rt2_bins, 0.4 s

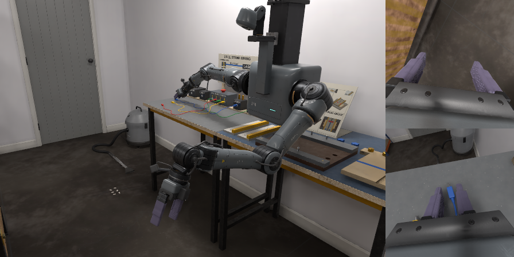R 39 -1082 34, 14 -80 -58, -99 -17 0, 28. L 740 293 -18, 41 8 -91, -78 -49 -40, 94. Base. Camera 1016 976 527, -45 -83 -32, -88 48 0

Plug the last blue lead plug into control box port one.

0 129 122 118 128 128 128 179 128 128 128 128 128 128 0 128 128 128
